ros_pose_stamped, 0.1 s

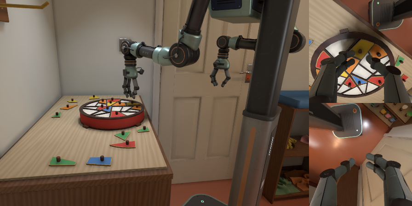R 181 -232 160, 0 0 -100, 100 -6 0, 25, tips 0 -22 146, 12 21 146, -12 21 146. L 462 210 115, -7 3 -100, -98 18 8, 25, tips 0 22 146, 12 -21 147, -12 -21 147. Base. Camera -280 915 382, 61 -74 -29, -76 -65 3
right_pose: {position: {x: 0.1810, y: -0.2315, z: 0.1600}, orientation: {x: 0.727, y: 0.687, z: 0.001, w: 0.001}}
right_gripper: {position: 0.0254}
right_thumb: {thumb_x: 0.0000, thumb_y: -0.0217, thumb_z: 0.1456}
right_index: {index_x: 0.0115, index_y: 0.0208, index_z: 0.1465}
right_middle: {middle_x: -0.0115, middle_y: 0.0208, middle_z: 0.1465}
left_pose: {position: {x: 0.4619, y: 0.2100, z: 0.1152}, orientation: {x: 0.641, y: -0.767, z: -0.035, w: 0.017}}
left_gripper: {position: 0.0253}
left_thumb: {thumb_x: 0.0000, thumb_y: 0.0217, thumb_z: 0.1458}
left_index: {index_x: 0.0115, index_y: -0.0208, index_z: 0.1470}
left_middle: {middle_x: -0.0115, middle_y: -0.0207, middle_z: 0.1468}
base: {forward: 0.0000, left: 0.0000, turn_left: 0.000}

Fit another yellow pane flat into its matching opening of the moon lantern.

right_pose: {position: {x: 0.1815, y: -0.2317, z: 0.1598}, orientation: {x: 0.727, y: 0.687, z: 0.001, w: 0.002}}
right_gripper: {position: 0.0252}
right_thumb: {thumb_x: 0.0000, thumb_y: -0.0220, thumb_z: 0.1457}
right_index: {index_x: 0.0115, index_y: 0.0207, index_z: 0.1472}
right_middle: {middle_x: -0.0115, middle_y: 0.0207, middle_z: 0.1472}
left_pose: {position: {x: 0.4651, y: 0.2083, z: 0.1169}, orientation: {x: 0.640, y: -0.766, z: -0.058, w: 0.031}}
left_gripper: {position: 0.0260}
left_thumb: {thumb_x: 0.0000, thumb_y: 0.0225, thumb_z: 0.1458}
left_index: {index_x: 0.0115, index_y: -0.0216, index_z: 0.1470}
left_middle: {middle_x: -0.0115, middle_y: -0.0210, middle_z: 0.1468}
base: {forward: 0.0001, left: 0.0000, turn_left: 0.000}
